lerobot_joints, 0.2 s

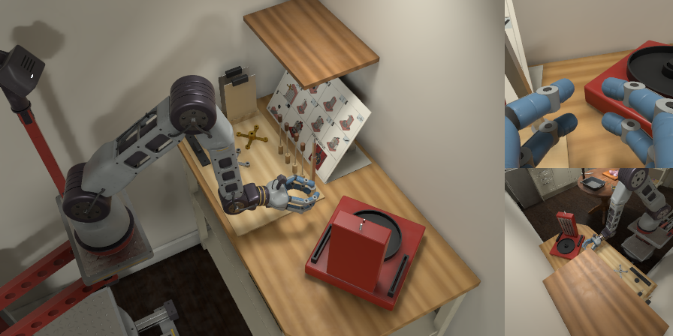R joints 21 44 132 -10 -69 93, 885 -186 121, 93 -18 -30, -20 -98 -4, 24, tips 18 -20 146, 18 20 146, -18 20 146, -18 -19 146. Torso joints 391. Base. Camera 336 -1010 1421, 26 59 -77, 89 -45 -5
{"j1.pos": 21.1, "j2.pos": 43.7, "j3.pos": 132.4, "j4.pos": -10.3, "j5.pos": -68.5, "j6.pos": 92.9, "grip.pos": 19, "thumb_x.pos": 18.4, "thumb_y.pos": -20.3, "thumb_z.pos": 146.1, "index_x.pos": 18.4, "index_y.pos": 19.5, "index_z.pos": 145.8, "middle_x.pos": -18.4, "middle_y.pos": 19.8, "middle_z.pos": 145.6, "ring_x.pos": -18.4, "ring_y.pos": -19.4, "ring_z.pos": 145.6, "t1.pos": 391.2, "forward.pos": 0.0, "left.pos": 0.0, "turn_left.pos": 0.0}

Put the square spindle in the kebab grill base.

{"j1.pos": 20.9, "j2.pos": 46.1, "j3.pos": 135.9, "j4.pos": -16.8, "j5.pos": -78.9, "j6.pos": 90.2, "grip.pos": 23, "thumb_x.pos": 18.4, "thumb_y.pos": -22.3, "thumb_z.pos": 146.4, "index_x.pos": 18.4, "index_y.pos": 22.4, "index_z.pos": 146.5, "middle_x.pos": -18.4, "middle_y.pos": 22.4, "middle_z.pos": 146.3, "ring_x.pos": -18.4, "ring_y.pos": -21.9, "ring_z.pos": 146.1, "t1.pos": 391.1, "forward.pos": 0.2, "left.pos": 0.0, "turn_left.pos": 0.0}
